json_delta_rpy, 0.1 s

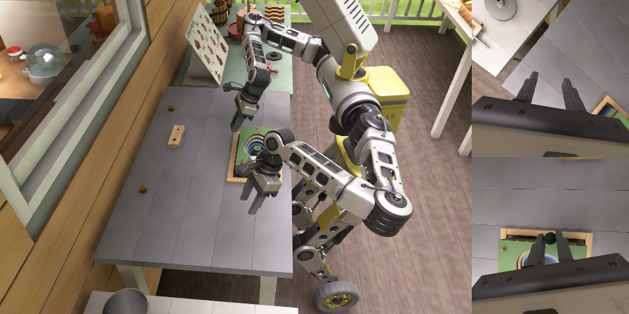R 402 -75 122, 41 3 -91, 8 -100 0, 21. L 397 332 170, 36 11 -93, 30 -95 0, 45. Base. Camera 480 1007 956, -5 -74 -67, -100 9 -2

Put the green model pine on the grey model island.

{"right": {"position": {"x": -14.6, "y": 9.6, "z": -1.9}, "grip": 0.11}}
